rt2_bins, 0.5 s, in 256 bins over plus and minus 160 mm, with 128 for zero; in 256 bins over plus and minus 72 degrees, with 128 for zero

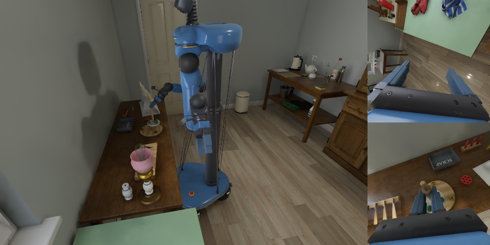R 369 -172 1029, 70 -8 -71, -12 -99 0, 17. L 67 648 1169, -2 68 -73, 17 -72 -67, 94. Base. Camera 182 1246 1668, -5 -86 -50, -100 8 -5

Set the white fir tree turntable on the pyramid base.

0 126 125 127 128 128 127 255 128 128 128 128 128 128 0 128 128 128
